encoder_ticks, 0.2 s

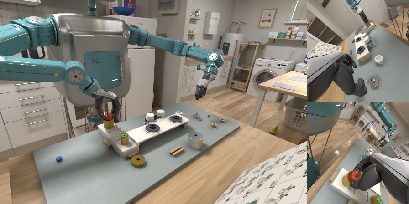R joints 74 58 -92 128 76 -44 -10, 335 -116 105, 0 3 -100, 18 98 3, 25, tips 15 26 124, 24 65 125, 6 66 125. L joints 72 55 -73 72 115 -70 -72, 512 317 122, 0 -2 -100, -18 98 -2, 23, tips 16 -20 107, 17 -73 107, 6 -44 74. Torso joints 372. Base. Camera 898 -439 436, -63 67 -39, 71 70 5
2891,2703,1002,3509,2911,1548,1930,25,15,26,124,24,65,125,6,66,125,2870,2674,1220,2865,3352,1249,1224,23,16,-20,107,17,-73,107,6,-44,74,372,0,0,2048

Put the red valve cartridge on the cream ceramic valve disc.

2888,2702,1001,3506,2908,1551,1929,10,16,38,122,23,59,124,6,61,124,2870,2674,1220,2865,3352,1249,1224,24,16,-20,107,17,-74,107,6,-44,74,372,0,0,2048
